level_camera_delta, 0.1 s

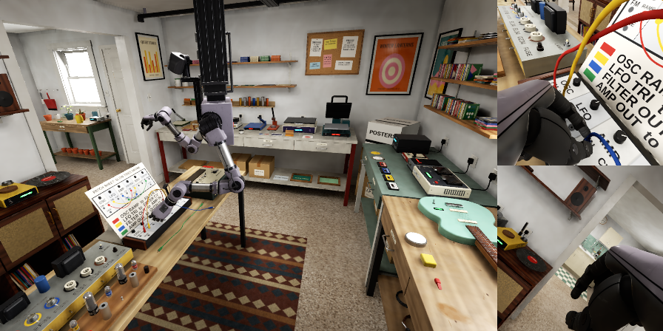R -802 420 1812, -46 87 16, -86 -49 17, 7, tips 15 31 124, 22 62 125, 5 44 74, -11 40 66, -27 38 60. L -544 773 1150, -43 77 48, 54 -21 81, 0, tips 15 -37 124, 21 -55 126, 5 -44 74, -11 -40 66, -27 -38 59. Base. Camera 1678, -1 38 92, 100 3 0

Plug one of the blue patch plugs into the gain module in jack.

R500500500500500500501t500500500i500500500m500500500r500500500l500500500 L501506500500500500500t501489496i499509496m500500498r500500497l500500498 B500500500
